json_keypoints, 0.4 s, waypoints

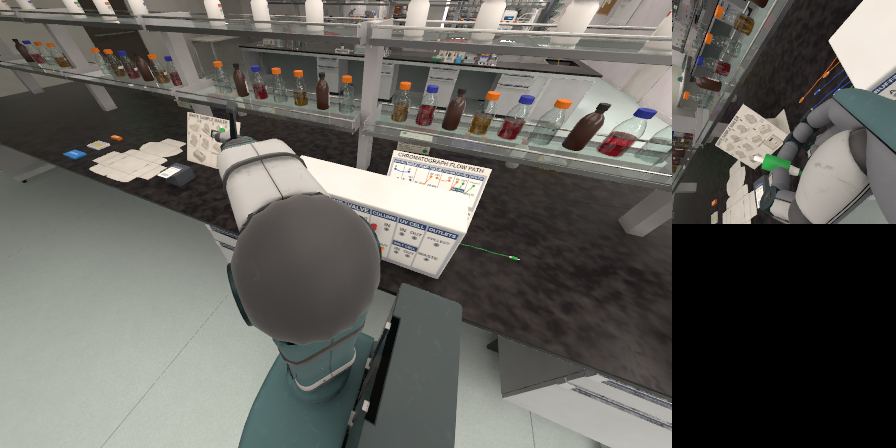R 495 -312 1332, 99 -11 5, -6 -83 -56, 1, tips 18 35 106, 20 57 108, 6 46 63. Base. Head -66 46. Camera -27 99 1595, 29 -64 -72, -91 -41 0
{"arm": {"points": [376.1, -298.0, 1325.3, 495.8, -302.8, 1337.5, 494.5, -320.3, 1325.6], "thumb": [18.2, 35.3, 105.8], "index": [19.7, 57.3, 108.0], "middle": [6.4, 45.7, 62.6]}, "base": [0.0, 0.0, 0.000], "head": [-1.149, 0.798]}

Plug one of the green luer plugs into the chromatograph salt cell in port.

{"arm": {"points": [376.1, -298.1, 1325.2, 495.8, -303.4, 1337.1, 494.5, -319.9, 1325.9], "thumb": [19.5, 43.4, 101.8], "index": [20.4, 50.0, 103.8], "middle": [6.5, 45.4, 61.9]}, "base": [0.1, 0.0, 0.000], "head": [-1.147, 0.798]}
